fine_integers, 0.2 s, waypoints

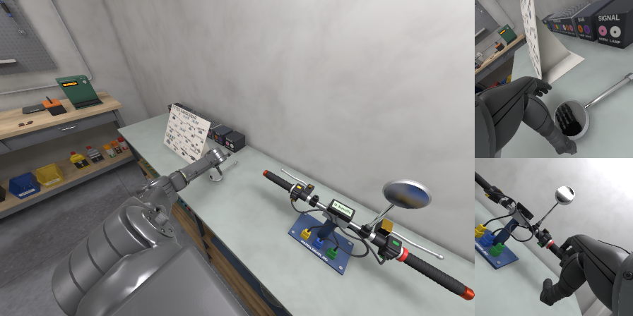R 390 -211 159, 62 16 -77, 74 19 64, 31, tips 12 9 91, 13 69 91, 5 36 62, -8 34 55, -18 32 50. L 493 596 69, 17 0 -98, -2 -100 0, 81, tips 13 17 99, 18 -96 101, 4 -96 102, -10 -97 98, -24 -94 81. Base. Head 43 40. Camera 114 59 692, 56 53 -64, 69 -73 0
39050,-21066,15924,16021,20741,7512,3149,1241,884,9128,1273,6943,9135,507,3644,6185,-839,3388,5542,-1811,3242,4987,49330,59622,6944,31281,-371,2744,8060,1269,1706,9934,1759,-9599,10068,383,-9613,10188,-1038,-9678,9843,-2374,-9392,8066,0,0,0,7580,6952

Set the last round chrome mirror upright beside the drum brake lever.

39051,-21068,15928,16025,20741,7519,3136,1252,878,9127,1272,6956,9138,508,3645,6195,-840,3388,5545,-1768,3249,4940,49403,59620,6413,31280,-378,2745,8060,1256,1697,9956,1754,-9616,10060,383,-9631,10183,-1042,-9674,9848,-2356,-9439,8086,1,3,1,7577,6953
